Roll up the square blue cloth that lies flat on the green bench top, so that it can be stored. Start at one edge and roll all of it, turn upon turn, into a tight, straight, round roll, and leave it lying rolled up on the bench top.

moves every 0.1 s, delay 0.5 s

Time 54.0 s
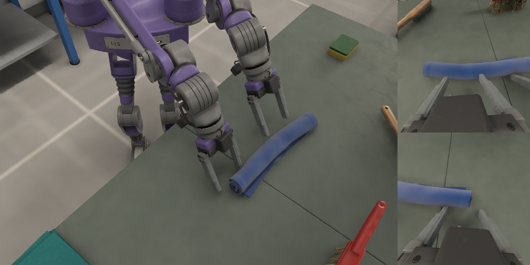C553 R520682352532591473436500423075e442607454 L552674389537585463430500428075e499566489

R515499516
R511500509501500500500
R506501504
hold
hold
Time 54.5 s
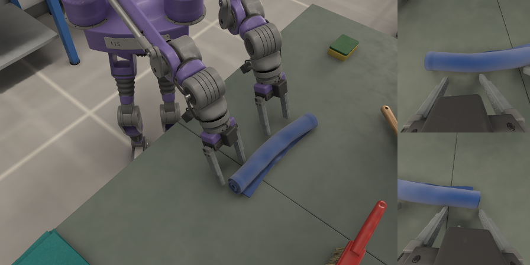C553 R524682358531591473436499423075e444605456 L556682393528592471429500430075e504568486

hold
R494500503500502500500 L503500501
R490500506500504500500 L506500502
R496499510500506500500 L508499504
R507500510500506500500 L508500504
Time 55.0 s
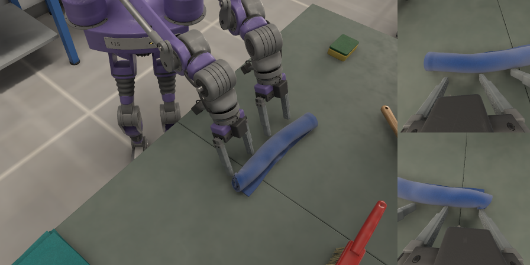C553 R529682363531592474436500423075e446604458 L556682393528591471429500430075e504568486

R514500502500504500500 L509500499
R517500491500503500500 L510500493
R516496486497501498500 L512496490497499497500
R515492487494499495500 L513492489494498494500
R514491488492499492500 L512491490493498493500
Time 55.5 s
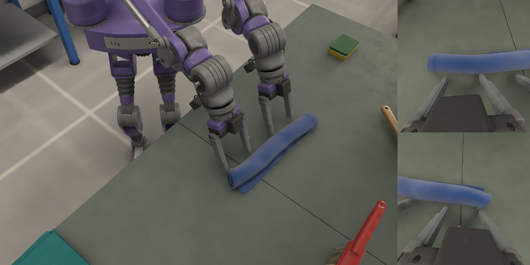C553 R527682366529591472431500428075e445599460 L559682394528591471429500430075e504568486

R515493488492498492500 L512493489492499492500
R515494487493498493500 L513494488493499493500
R515495487495498494500 L514495488494498494500
R514495487495498494500 L513495489495498495500
R513495489495498495500 L511495491495498495500
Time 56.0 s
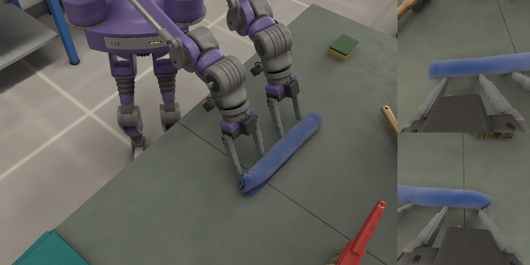C553 R535680361533588466429499430075e448605459 L565680390534588467430500429075e506569485

R508496493497499497500 L507496495
hold
hold
L500500500
R500500500
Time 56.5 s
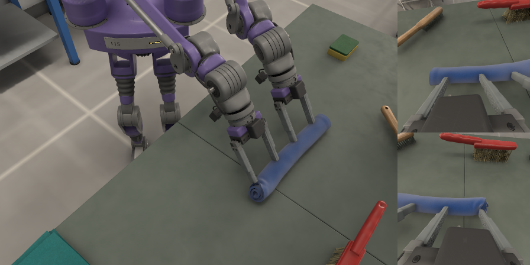C553 R543677354544579458431500427075e449608458 L572677385544580458432500427075e506570484

R503499498499499499500 L502500498499499499500
R505499496 L503499497498498498500
R506499495498498498500 L504499497
R506499496498498498500 L503499497499499498500
R501499499 L501499500499499499500
R497499502 L497499503
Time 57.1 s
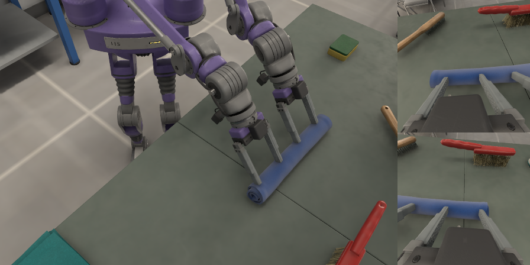C553 R545676353546578457432500427075e449610458 L573676384546578457433499426075e507571483

R494499505501500500500 L494499505501500501500
R493501506501500501500 L492500506
R492502507501500502500 L491502507501500502500
R492503507502500502500 L492503507502500502500
R495502505 L495502504
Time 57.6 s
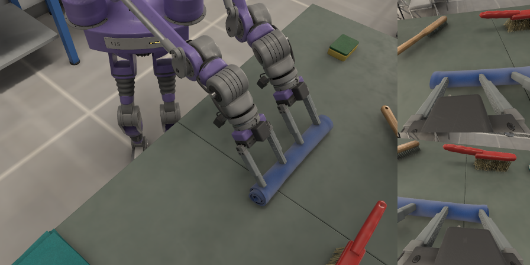C553 R547676352549576457434500425075e450612457 L574676383549576457434499425075e507571482

R498501501
hold
L500500500
R501500499 L501500499
R505498496498500498500 L505498496498500498500
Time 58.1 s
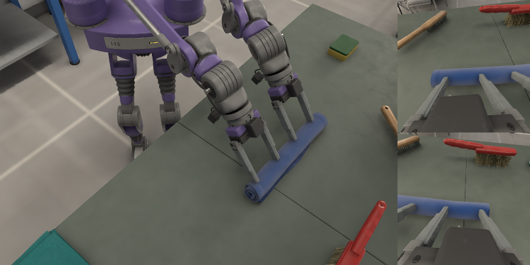C553 R543676355547578458434500425075e448606458 L570676386547578459434500425075e505570484

R510497492496500496500 L510497492496500496500
R514498488495499494500 L513498489494499494500
R515499487494499493500 L515499487494499493500
R515500486493499493500 L514499487494499493500
R516500487494499493500 L514500488494499493500
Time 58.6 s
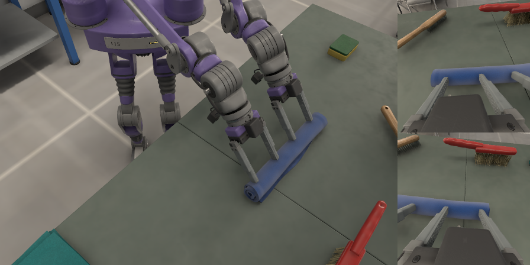C553 R543676355547578458434500425075e448606458 L570676386547578458434500425075e505570484

R515501488494499493500 L513502489494499493500
R514503488494499492500 L513504489494499493500
R513504488494499492500 L512504489494499492500
R513504489494499493500 L512504490494499492500
R512504490493499493500 L511504491494499493500
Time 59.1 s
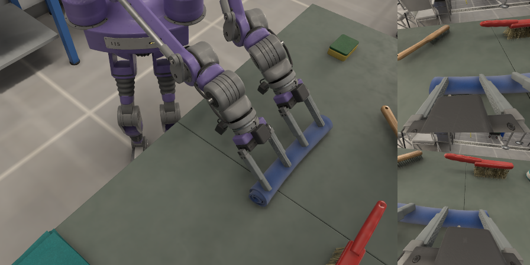C553 R551676348556567452435499424075e450612457 L577675380556567452435499424075e507573480

R510504492494499493500 L509503493494499494500
R506502495 L505502496496499496500
R502500498499500498500
hold
hold
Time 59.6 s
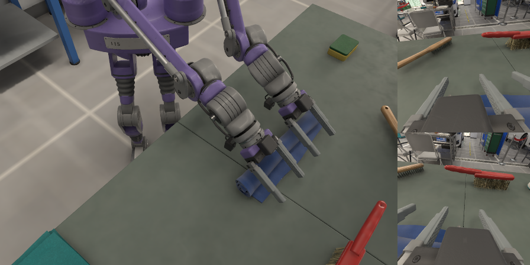C553 R558677342565553446436500423075e452623454 L584677374566553446437500423075e510579474

L500500500
R500499501500500501500 L500499500501500501500
R497495504504500505500 L498495503504501505500
R493491510508501510500 L494491509508501509500
R484491519510501512500 L485491519510501511500
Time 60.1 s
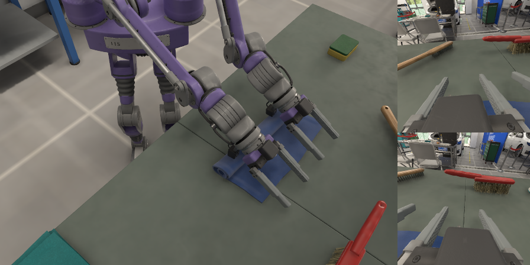C553 R560678340568547444437500423075e452628453 L586678373569547445437499422075e512582471

R476495528509501511500 L477495527509501511500
R470501534508501509500 L472501533508501510500
R468507536507501508500 L470507534506501508500
R467513534505501506500 L469512533504501505500
R468515531503501503500 L469515530503501503500
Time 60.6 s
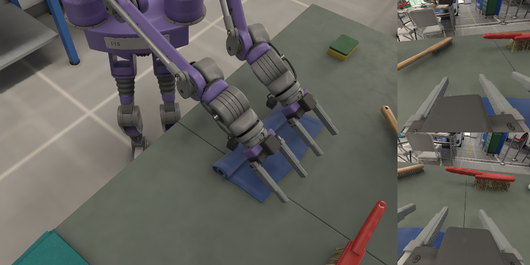C553 R558676343563558448436500423075e452625454 L584676375563558448437500423075e511578474

R471512526501501501500 L471512525
R473507523 L474507523
R472503523 L473503523
R470501525 L470501525
R469500526 L469500526
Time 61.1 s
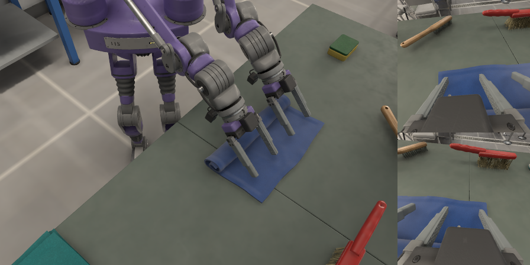C553 R542679361553571454435500424075e446600461 L569678392553571454435499424075e504569485

R470500526 L470500526
R475500522 L475500521
R481501516 L481500516
R490501508 L490500508
hold
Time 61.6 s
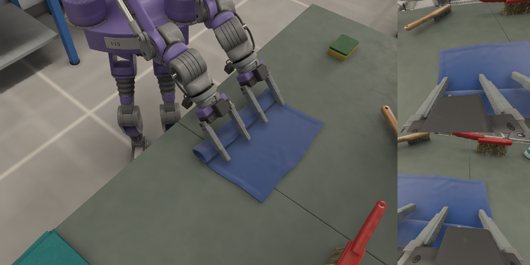C553 R526681374553571454434500425075e438585467 L553681405553572455435500424075e499565491

L500501500
hold
L500500500
R500501500
R499505501501500501500 L499501501501500501500
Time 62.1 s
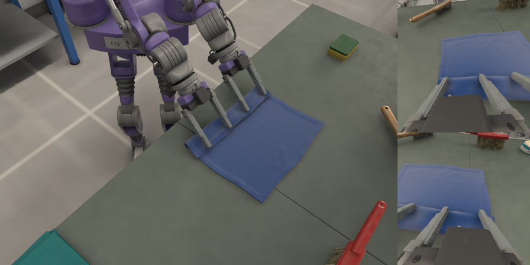C553 R516681383553572454434500425075e432578473 L543681414553572455435500424075e494562497

R497508502502500502500 L496503503
R494506504 L492504507501500502500
R491503507501500502500 L488503510502500502500
R489501510502500502500 L486502511502500502500
R489500510502500502500 L486501512
R489500509501500502500 L487501511501500502500
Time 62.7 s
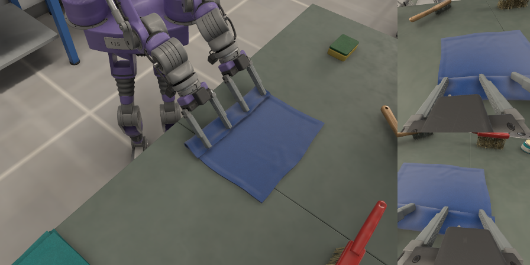C553 R516682383552572455434500425075e432578472 L543681414552573455435500424075e494562497

R491500508501500502500 L488501510502501502500
R494500505 L493501506
hold
hold
hold
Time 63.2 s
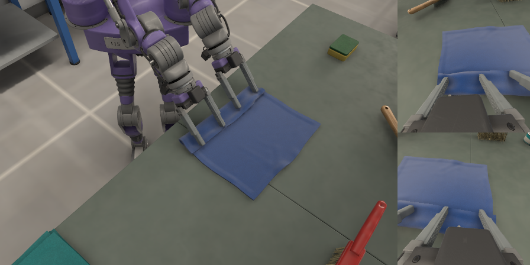C553 R511684387550575457434500425075e431576474 L537683419550575457435500424075e493561500

R497498503500502500500
R493497507501504500500 L499499501
R489498510501505501500 L496499504501500501500
R487499510501504502500 L493500506
R487500510501503502500 L491500507501500502500
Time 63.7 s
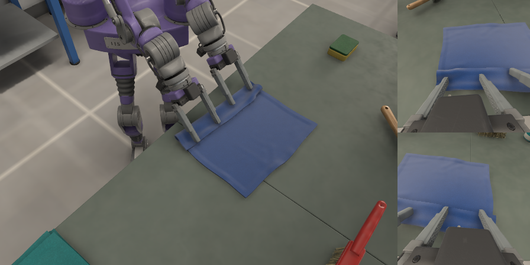C553 R508684389548577457434500425075e429575475 L533683422548577458435500424075e492560502

R488500510502501501500 L490500508502500502500
R489500510502500501500 L490500508502500502500
R489500509502500502500 L491500507
R494500506 L495500504501499501500
R498500502
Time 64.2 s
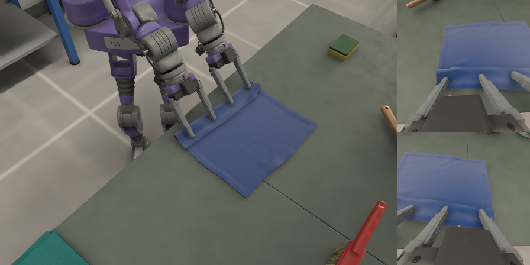C553 R504683392545578456430499429075e428572478 L532683423548577458435500424075e491559503

hold
hold
L504496500
L510492499
L519494496
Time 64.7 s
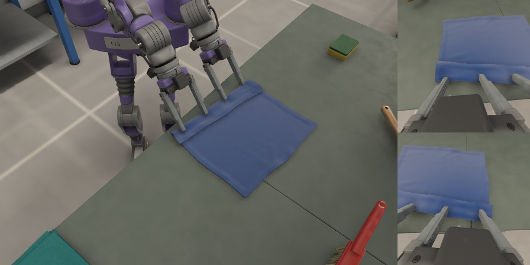C553 R499683397542580457429500429075e425569481 L527683427546580461435500424075e490558507

L526499493
L520505494
L508507497500498500500
L496505503500496500500
L490502508500494500500
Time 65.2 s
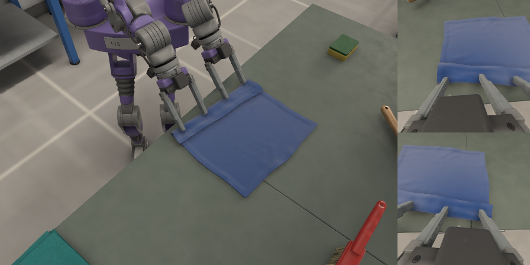C553 R499683397542580457429500429075e425569481 L529681427546580461435500424075e490558509

R498500502 L487500511500492500500
R497500503 L487499511500493500500
R496496503503500503500 L489496508503499504500
R495492504507500507500 L489493505506505508500
R490492509509500509500 L484492507507509510500
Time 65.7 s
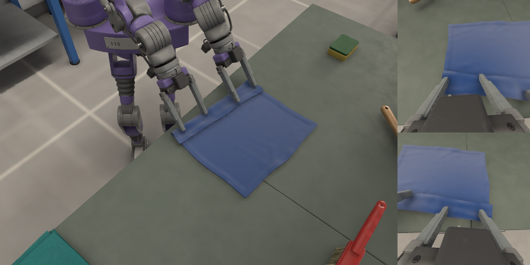C553 R499683397542580457429500429075e425569481 L536683425546580462437500422075e492559505

R486495512510500509500 L477495509508511510500
R487498511509500509500 L478498508508509509500
R491500507507499507500 L483500504507507507500
R495501503504499504500 L492501501504504505500
R498501501
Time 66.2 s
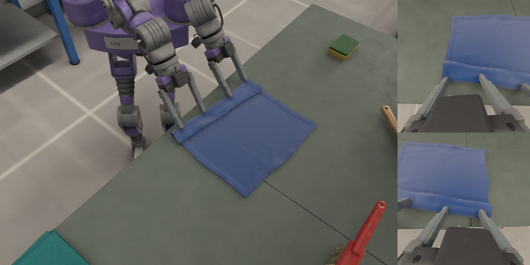C553 R497681398538584461429500429075e424568483 L530681429544584468441500419075e490557511

L500500500
hold
R500501500 L500501500
R501508502503501503500 L504508499502500502500
R502515503505501505500 L507515498505501505500
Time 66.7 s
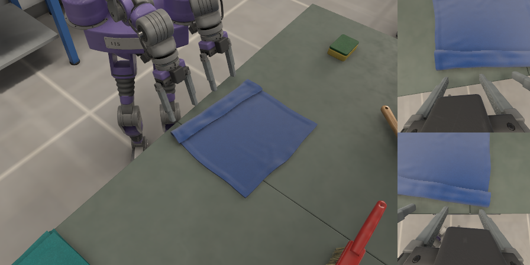C553 R491680403527593474430500429075e422567484 L521680433527593474430500428075e488556519

R503515501504500504500 L506515497
R503511498 L504511497
R505505495500500500500 L505506495
R509501492 L509501491
R510497490498500499500 L511497489499500499500
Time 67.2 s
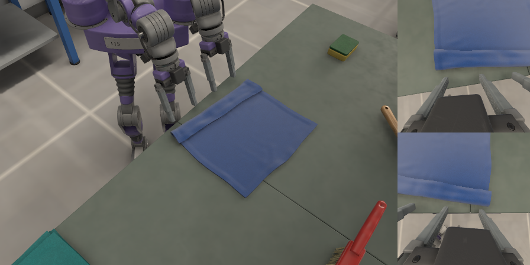C553 R491681404525594475429500429075e423568483 L521681433525593475430500428075e489556517

R510494490497500497500 L511494489498500497500
R509492490496500495500 L510490490496500495500
R509491490494500494500 L510489490494500494500
R511492489492500493500 L512491488492500493500
R513494488492500492500 L514494486491500492500
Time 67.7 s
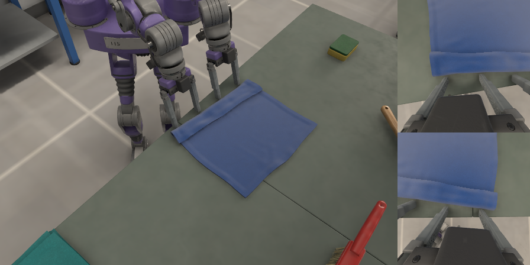C553 R494686402522595478429500429075e427571479 L525686430522595478430499429075e491558508

R514497487492500491500 L515497485491500491500
R513499486492500492500 L514498485492500492500
R513499486493500493500 L514499485493500493500
R512500487494500494500 L513499487495500495500
R507501492 L505495496500500499500
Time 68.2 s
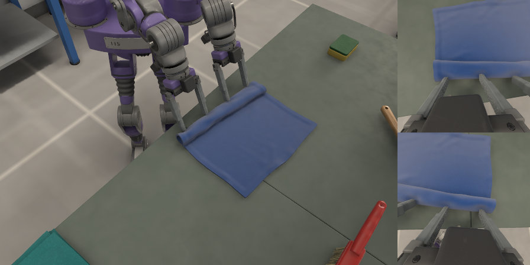C553 R499682396530590470429499429075e427571479 L531682424530591470430500429075e491558509

R503502498 L495490506504500504500
R500501501 L481494520507500507500
L472503529508500508500
L477512522509500509500
R500499500 L489518510509500509500
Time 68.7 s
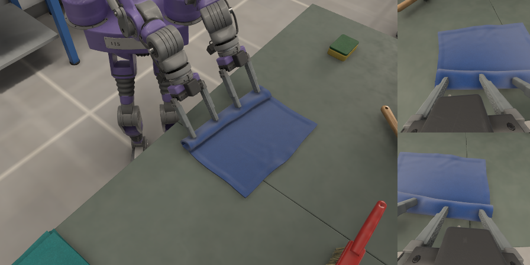C553 R507681389542581458429500429075e429573477 L538681416541581458429499429075e493559503

R497493502502500503500 L502518498506500506500
R492488508505500505500 L508512492
R480492521507500507500 L506505494
R470501530508500508500
R476511524509500509500 L500500500
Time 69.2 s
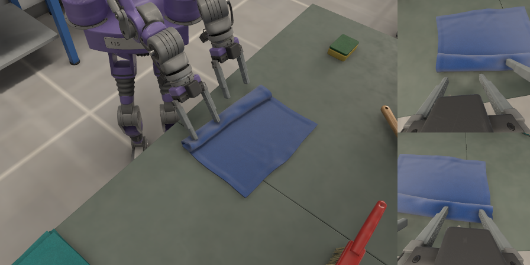C553 R507682389542580458429500429075e429574477 L529680425531590469429500429075e490557512

R489518511510500509500
R502517498507500506500
R508512491
R506506494
hold
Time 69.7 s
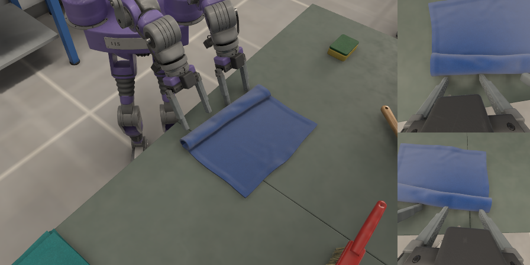C553 R499679397534587465429499429075e425569482 L531686424526593473429500429075e493559504

hold
hold
hold
R507500493501500502500 L504500496502500502500
R513500487502500503500 L508500493
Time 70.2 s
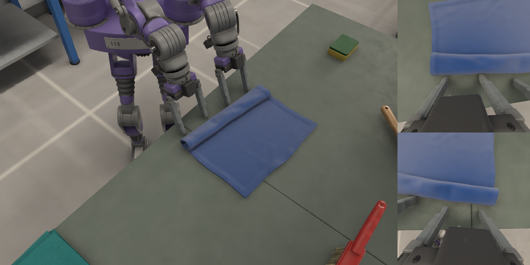C553 R499686397526593474429500429075e429573477 L531686423526593473429500429075e493559504

R514497486501500501500 L510496490
R511492489498500498500 L509492490498500498500
R510488491496500496500 L509489491496499496500
R510489490495500494500 L510489491495500495500
R512491488493500493500 L512491488494500494500
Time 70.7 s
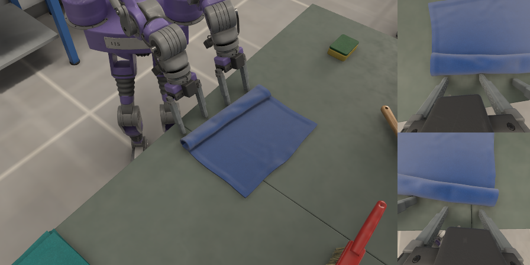C553 R500686396525593474429500429075e429574477 L531686423526593474430500429075e493559503

R513494486492500492500 L513494486493500493500
R514496486492500493500 L513497486492500492500
R514498486493500493500 L513498487493500493500
R514499487494500494500 L514498486494500494500
R512499488495500495500 L513500487495500495500
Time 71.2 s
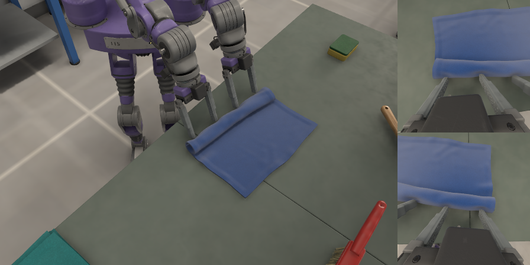C553 R506682390529591471429500429075e431575475 L537682418529591471430500429075e494559504

R505494495499500499500 L508501492497500497500
R494489505504500504500 L503502498
R482493518507500507500
R475502526508500508500
R479515521509500509500
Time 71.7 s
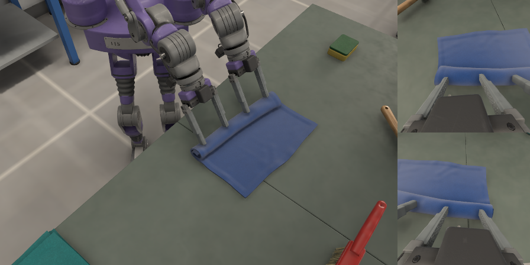C553 R513680383540582460429500429075e432577474 L544680410540582460430500429075e495561500

R490523509510500509500 L499499500
R502521497507500506500 L497493502502500502500
R509513491 L492488508505500505500
R507505494500500501500 L480492521507500507500
L470502531508500508500
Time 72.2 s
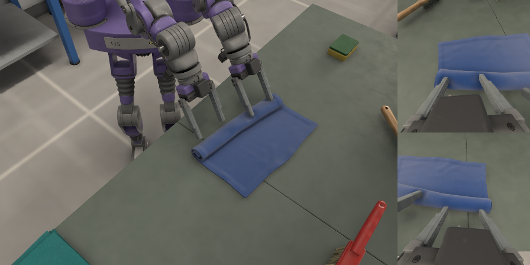C553 R508678388534587465429500429075e430574477 L546680409542580458430500429075e496561498

R500500501 L473514527509500509500
L484523515509500509500
L499521500506500506500
L508513492
L507506494501500501500
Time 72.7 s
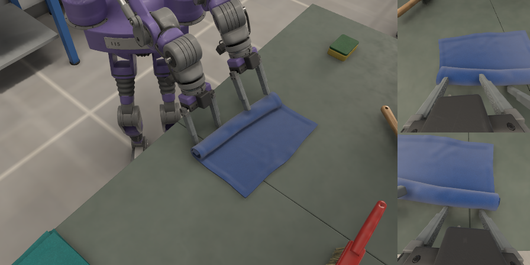C553 R508686388526593474429500429075e434579472 L542677413537585463430500429075e493559505

hold
hold
hold
R500500499501500501500 L505500494501500501500
R500500499503500502500 L510500489502500502500
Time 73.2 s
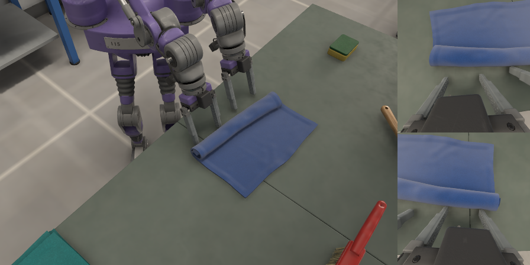C553 R508686388526593473429500429075e434579472 L536685419527593473430500429075e495560501

R504500496502500502500 L511500488502500502500
R507499493 L510499490
R509495492499500499500 L509495491499500499500
R509490491497500497500 L509490491497500497500
R510488490496500496500 L510488491496500496500
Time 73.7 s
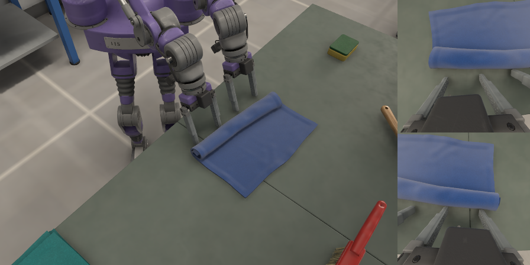C553 R508686388526593474429500429075e434580472 L537686417526593474430500429075e496561499

R511488489495500495500 L511489490495500495500
R513491487493500494500 L512491487494500494500
R514493485492500492500 L513493486493500493500
R515496485493500492500 L514495486493500493500
R515497485493500493500 L514497486493500493500
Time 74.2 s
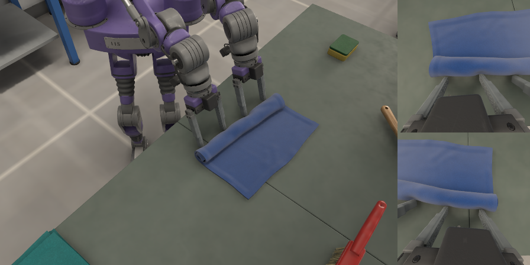C553 R512684384526593474429500429075e436582470 L542684412526593474430500429075e497562497

R515499485493500494500 L514499486493500493500
R513501487494500494500 L512499488494500495500
R507502492 L505493495499500499500
R502502497 L495487505504500503500
R500501500 L481492520507500507500
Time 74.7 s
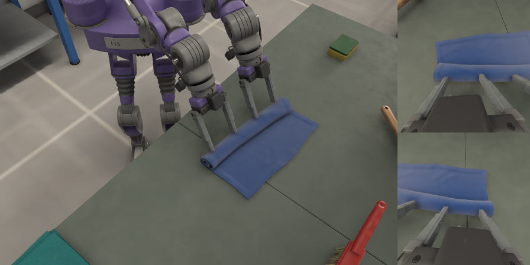C553 R519679377536586464429500429075e436582470 L549679405536586464430500429075e498562497

L472502529508500508500
L478517522509500509500
R500499500 L489527509509500509500
R497492503503500503500 L502525497506500506500
R492485508505500505500 L509515491
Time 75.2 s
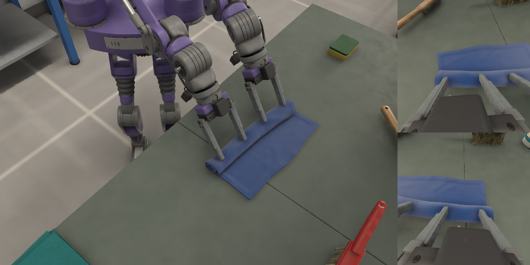C553 R524680372543580457429500429075e438585468 L553676402540583461430500429075e498562497

R480490521507500507500 L508506494501500501500
R469502531508500508500
R471517529509500510500 L500499500
R480527519510500510500
R496524504507500506500
